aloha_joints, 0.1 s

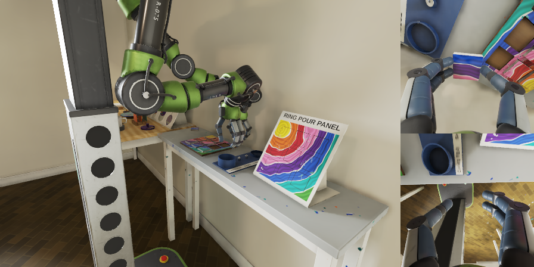R joints 4 -22 122 41 -102 91, 313 -166 154, 0 0 -100, 6 -100 0, 55, tips 0 -37 145, 12 36 147, -12 36 147. L joints -27 31 46 -25 -105 -37, 559 26 79, 8 -2 -100, -42 91 -5, 47, tips 0 32 145, 12 -33 147, -12 -32 147. Torso joints 827. Base. Camera -198 -737 420, 53 79 -30, 83 -56 0
[-0.479, 0.544, 0.803, -0.437, -1.834, -0.644, 0.38, 0.000, 0.032, 0.145, 0.012, -0.033, 0.147, -0.012, -0.032, 0.147, 0.067, -0.392, 2.128, 0.712, -1.772, 1.582, 0.44, 0.000, -0.037, 0.145, 0.012, 0.036, 0.147, -0.012, 0.036, 0.147, 0.827, 0.000, 0.000, 0.000]

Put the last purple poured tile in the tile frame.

[-0.432, 0.511, 0.843, -0.278, -1.900, -0.367, 0.26, 0.000, 0.023, 0.143, 0.012, -0.025, 0.145, -0.012, -0.025, 0.145, 0.067, -0.393, 2.128, 0.712, -1.772, 1.583, 0.44, 0.000, -0.036, 0.145, 0.012, 0.036, 0.147, -0.012, 0.036, 0.147, 0.827, 0.000, 0.000, 0.000]
